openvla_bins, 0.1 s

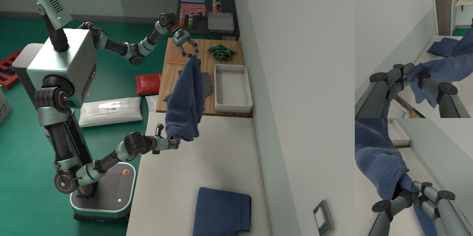R -7 109 1198, 65 5 76, 75 15 -64, 0, tips 0 1 143, 12 3 147, -12 -3 144. L 84 -315 1369, 57 82 -8, -82 57 -1, 0, tips 0 4 146, 12 -7 147, -12 -6 147. Base. Camera 1336, 1 -67 -74

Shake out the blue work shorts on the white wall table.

131 125 121 127 128 127 0 128 128 128 128 128 128 128 128 128 127 130 133 131 127 129 0 128 128 128 128 128 128 128 128 128 128 128 128
